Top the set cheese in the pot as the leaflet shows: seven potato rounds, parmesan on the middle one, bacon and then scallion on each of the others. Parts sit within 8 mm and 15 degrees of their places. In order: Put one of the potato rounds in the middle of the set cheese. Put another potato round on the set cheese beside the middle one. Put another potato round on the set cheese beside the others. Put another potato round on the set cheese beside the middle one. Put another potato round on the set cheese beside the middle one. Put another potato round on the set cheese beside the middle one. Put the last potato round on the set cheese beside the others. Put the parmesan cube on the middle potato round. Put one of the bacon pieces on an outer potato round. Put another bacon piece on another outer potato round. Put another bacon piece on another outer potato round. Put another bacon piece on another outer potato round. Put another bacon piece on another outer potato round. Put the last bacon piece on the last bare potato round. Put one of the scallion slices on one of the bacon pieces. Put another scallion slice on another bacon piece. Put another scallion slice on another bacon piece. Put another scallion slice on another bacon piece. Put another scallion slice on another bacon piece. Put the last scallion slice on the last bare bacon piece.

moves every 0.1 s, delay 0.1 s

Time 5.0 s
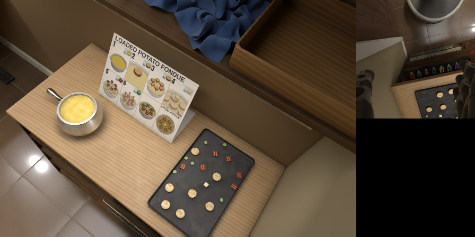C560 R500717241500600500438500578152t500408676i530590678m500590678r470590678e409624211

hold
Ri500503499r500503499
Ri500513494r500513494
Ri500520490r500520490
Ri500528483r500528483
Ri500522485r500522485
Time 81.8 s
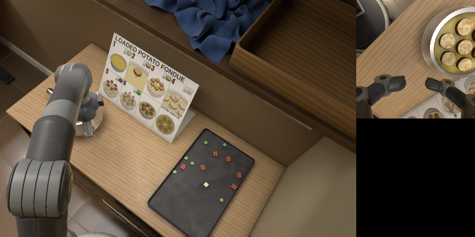C560 R437738376500600501483499598032t500471658i530624657m500527660r470625657e445632284

R555506472499512500500
R556507473499512499500
R556508475499513499500
R556509476500513500500
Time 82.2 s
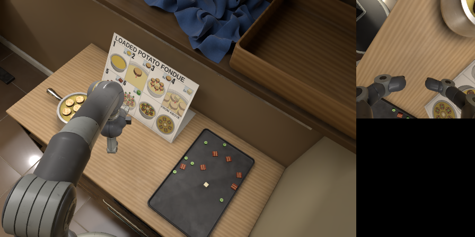C560 R458740365499600500499500600032t500471658i530624657m500527660r470625657e449629275

R556510476500512500500
R557510477500512499500
R556511478499513499500
R557512479499513500500
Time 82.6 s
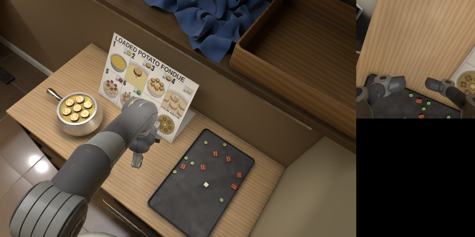C560 R483745354500600500519500598032t500471658i530624657m500527660r470624657e454629272

R557512480500512500500
R557513480500512499500
R557514481500513499500
R558516483500513499500e529514504
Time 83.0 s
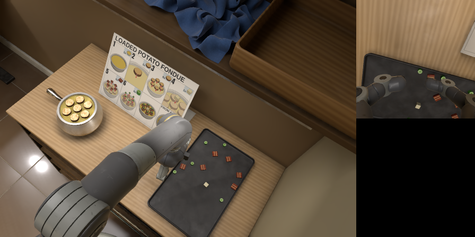C560 R512751343500600500540500592032t500471658i530624657m500527660r470624657e463632273

R558517484500512499500
R553517486500512499500
R546517489501513499500
R535517492501511499500
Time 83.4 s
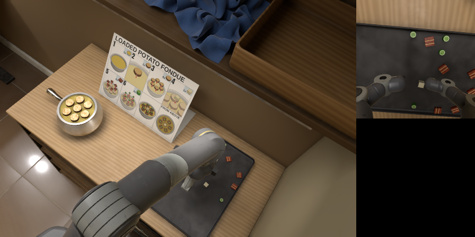C560 R534757336499600499555501583032t500471658i530624657m500527660r470624657e477639276

R521515495500508499500
R510510498500505499500
hold
hold
